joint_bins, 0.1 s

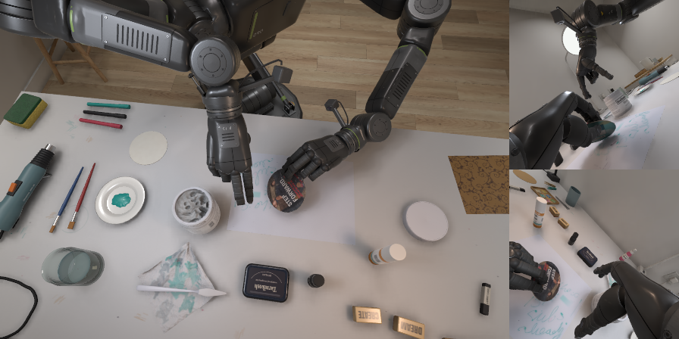R joints 13 127 20 126 -92 69 -97, 490 -342 884, 2 -1 -100, 86 -51 2, 96, tips 15 -12 123, 24 106 124, 6 106 125, -10 40 66, -21 39 59. L joints 110 6 -107 75 -142 -31 -127, 528 -246 804, -6 -81 -59, 4 59 -81, 0, tips 15 -40 123, 23 -53 125, 6 -53 124, -10 -42 56, -22 -41 51. Torso joints 82. Camera 689 -434 1381, -35 21 -91, 59 80 -4

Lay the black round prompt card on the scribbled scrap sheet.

128 128 128 128 128 128 128 255 128 128 128 128 128 128 128 128 128 128 128 128 128 128 128 131 127 125 128 127 129 130 0 127 130 129 128 128 128 128 128 128 128 128 128 128 128 128 128
